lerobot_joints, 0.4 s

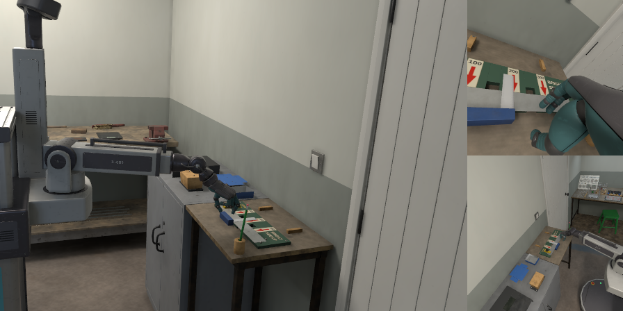R joints 17 89 23 -6 -48 20, 656 -179 86, 12 7 -99, 84 -53 7, 38, tips 15 21 122, 23 74 123, 6 74 123, -9 31 78, -18 32 70. Torso joints 688. Base. Camera -11 -1730 739, 39 89 -24, 92 -38 7
{"j1.pos": 17.1, "j2.pos": 88.5, "j3.pos": 22.6, "j4.pos": -5.7, "j5.pos": -47.6, "j6.pos": 19.6, "grip.pos": 41, "thumb_x.pos": 15.2, "thumb_y.pos": 21.4, "thumb_z.pos": 121.7, "index_x.pos": 23.3, "index_y.pos": 74.2, "index_z.pos": 123.1, "middle_x.pos": 6.4, "middle_y.pos": 74.1, "middle_z.pos": 122.8, "ring_x.pos": -8.6, "ring_y.pos": 31.3, "ring_z.pos": 78.2, "little_x.pos": -18.4, "little_y.pos": 32.2, "little_z.pos": 70.3, "t1.pos": 687.8, "forward.pos": 0.0, "left.pos": 0.0, "turn_left.pos": 0.0}

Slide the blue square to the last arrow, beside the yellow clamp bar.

{"j1.pos": 13.5, "j2.pos": 89.0, "j3.pos": 54.0, "j4.pos": 8.3, "j5.pos": -52.0, "j6.pos": -11.6, "grip.pos": 41, "thumb_x.pos": 15.3, "thumb_y.pos": 21.2, "thumb_z.pos": 121.7, "index_x.pos": 23.3, "index_y.pos": 74.2, "index_z.pos": 123.1, "middle_x.pos": 6.4, "middle_y.pos": 74.0, "middle_z.pos": 122.8, "ring_x.pos": -8.6, "ring_y.pos": 31.1, "ring_z.pos": 77.2, "little_x.pos": -17.8, "little_y.pos": 31.8, "little_z.pos": 70.5, "t1.pos": 687.8, "forward.pos": 0.0, "left.pos": 0.0, "turn_left.pos": 0.0}
